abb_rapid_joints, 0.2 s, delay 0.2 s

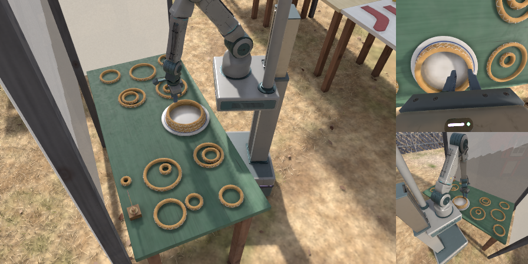R joints -18 31 6 136 -36 19 39, 384 107 125, 3 -14 -99, 34 -93 14, 27. Torso joints 582. Base. Camera 293 1309 1207, -2 -66 -75, -100 3 0
MoveAbsJ [-18.1,31.3,5.9,135.5,-36.5,18.5,38.6], vmax, fine, tool0;
g_MoveTo 26.9;
Set_torso [582.2];
Set_base [0.0,0.0,0.0];

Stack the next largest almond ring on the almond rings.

MoveAbsJ [-8.9,34.0,-3.8,139.7,-44.5,6.9,30.3], vmax, fine, tool0;
